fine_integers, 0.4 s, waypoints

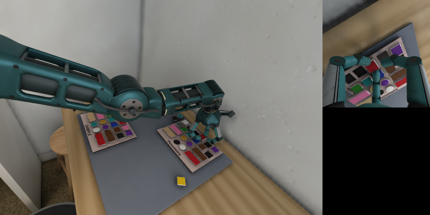R 710 -69 25, 1 -19 -98, -84 -54 10, 29, tips 0 -24 136, 18 10 135, -21 12 137. Base. Camera 283 -324 476, 47 66 -58, 86 -50 12
70958,-6857,2517,26159,-14145,1503,2867,0,-2353,13639,1773,1024,13474,-2069,1195,13650,0,0,0

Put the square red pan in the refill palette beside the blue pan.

70959,-6857,2509,26157,-14144,1509,3119,0,-2453,13639,1796,1058,13477,-2164,1292,13653,1,0,1
